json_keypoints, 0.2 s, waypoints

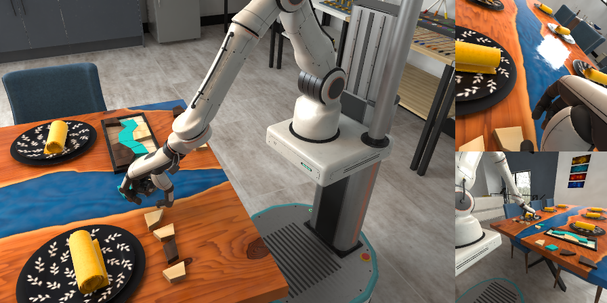R 655 -42 41, 5 6 -100, 71 -70 0, 25, tips 24 34 155, 24 99 157, 9 62 105, -14 58 94, -30 56 85. Base. Camera 897 762 798, -44 -69 -57, -84 54 0
{"arm": {"points": [648.6, -49.2, 161.0, 639.0, -26.3, 41.5, 671.0, -57.8, 41.3], "thumb": [24.2, 34.3, 154.8], "index": [23.9, 98.9, 156.9], "middle": [9.1, 61.9, 105.4], "ring": [-13.8, 57.6, 93.5], "little": [-30.0, 55.8, 84.6]}, "base": [0.0, 0.0, 0.000]}

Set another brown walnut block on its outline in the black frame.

{"arm": {"points": [656.6, 17.1, 160.1, 640.7, 35.4, 40.5, 678.5, 11.8, 40.2], "thumb": [24.2, 33.8, 154.9], "index": [23.9, 98.3, 157.0], "middle": [9.2, 62.0, 104.8], "ring": [-13.8, 57.7, 92.8], "little": [-30.4, 55.8, 84.9]}, "base": [0.0, 0.1, 0.000]}
